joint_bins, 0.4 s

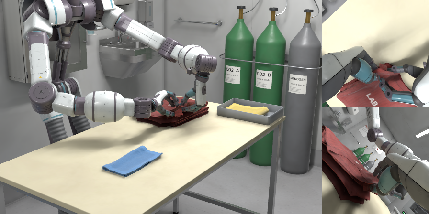R joints 51 32 -53 86 132 -48 -110, 652 68 91, 23 74 -63, -26 67 70, 31, tips 21 32 153, 30 83 154, 6 84 155. L joints 75 23 -61 69 68 -106 39, 700 101 103, -79 1 -61, -61 1 79, 1, tips 21 -44 155, 30 -67 156, 5 -64 156. Torso joints 526. Base. Camera 1875 -1728 764, -56 78 -29, 81 58 0

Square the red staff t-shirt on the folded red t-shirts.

128 128 128 128 127 129 128 65 128 128 128 128 128 128 128 128 127 128 128 128 128 128 128 128 0 127 131 130 128 126 129 128 127 128 128 128 128 128
